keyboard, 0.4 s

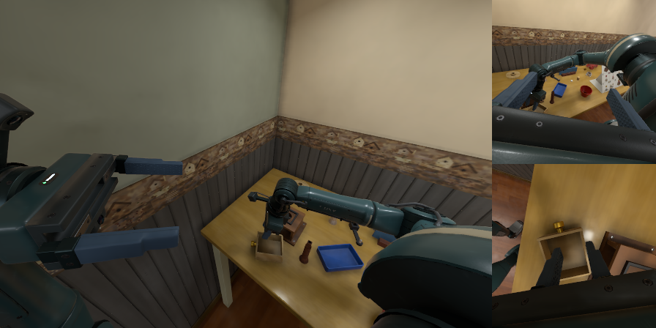R 71 525 374, -20 97 9, 15 -6 99, 37. L -94 146 154, 94 22 27, 27 2 -96, 110. Base. Camera 614, 0 54 84, 100 0 0

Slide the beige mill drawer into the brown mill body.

R> a16 f12 s16 k5 l10 z58
